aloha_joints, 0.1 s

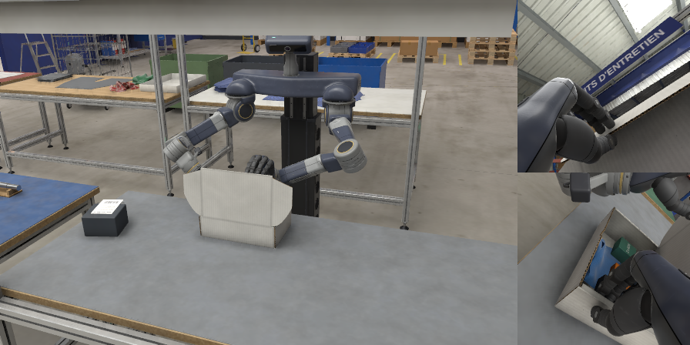R joints 43 67 -69 75 103 -83 -64, 509 -129 69, 0 14 -99, -2 99 14, 5, tips 15 35 124, 21 55 126, 4 56 126, -13 56 122, -28 90 109. L joints 17 75 -118 94 -52 -101 113, 573 26 218, 100 1 -5, -5 0 -100, 6, tips 15 -34 124, 21 -54 126, 3 -57 128, -14 -53 124, -27 -51 109. Torso joints 484. Base. Camera 1872 579 793, -86 -34 -37, -36 93 -3
[0.301, 1.314, -2.054, 1.645, -0.903, -1.758, 1.980, 0.06, 0.015, -0.034, 0.124, 0.021, -0.054, 0.126, 0.003, -0.057, 0.128, -0.014, -0.053, 0.124, -0.027, -0.051, 0.109, 0.746, 1.175, -1.203, 1.316, 1.791, -1.441, -1.112, 0.06, 0.015, 0.035, 0.124, 0.021, 0.055, 0.126, 0.004, 0.056, 0.126, -0.013, 0.056, 0.122, -0.028, 0.090, 0.109, 0.484, 0.000, 0.000, 0.000]

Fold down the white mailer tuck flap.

[0.326, 1.266, -2.013, 1.646, -0.932, -1.707, 1.955, 0.01, 0.016, -0.045, 0.121, 0.020, -0.047, 0.123, 0.004, -0.046, 0.123, -0.013, -0.047, 0.121, -0.027, -0.051, 0.109, 0.745, 1.176, -1.202, 1.314, 1.791, -1.442, -1.111, 0.00, 0.016, 0.045, 0.121, 0.020, 0.049, 0.124, 0.004, 0.053, 0.124, -0.012, 0.054, 0.121, -0.028, 0.090, 0.109, 0.484, 0.000, 0.000, 0.000]
